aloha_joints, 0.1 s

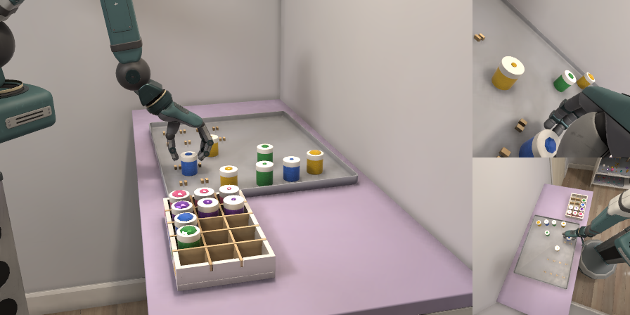R joints 49 32 140 -29 0, 339 -301 54, 0 0 -100, 65 -76 0, 46, tips 15 15 125, 21 76 126, 4 76 126. Torso joints 659. Base. Camera -596 -1022 504, 79 49 -37, 52 -85 -2
[0.861, 0.566, 2.445, -0.514, 0.003, 0.47, 0.015, 0.015, 0.125, 0.021, 0.076, 0.126, 0.004, 0.076, 0.126, 0.659, 0.000, 0.000, 0.000]

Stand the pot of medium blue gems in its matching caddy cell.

[0.863, 0.570, 2.445, -0.518, 0.002, 0.38, 0.015, 0.018, 0.125, 0.021, 0.070, 0.126, 0.004, 0.069, 0.126, 0.659, 0.000, 0.000, 0.000]
